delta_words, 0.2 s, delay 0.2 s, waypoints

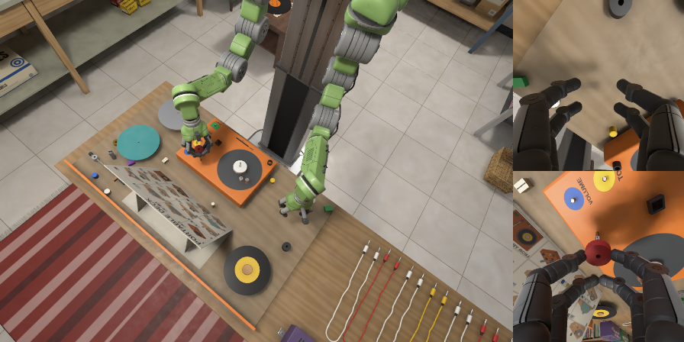R -130 954 528, 11 97 -23, 91 0 42, 28, tips 18 -22 147, 18 22 146, -18 7 142, -18 -7 142. L 238 1008 320, 0 100 0, -99 0 -12, 46, tips 18 31 146, 18 -31 147, -18 -31 146, -18 31 146. Base. Camera 1114, 9 90 43, 100 -10 0

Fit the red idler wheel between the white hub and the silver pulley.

R right 92 down 1 near 49 ccw 1 close 15t500510497i500485495m500502501r500498500 L right 0 tipaway 0 open 1t500500499i500500500m500500500r500500500 B500500500
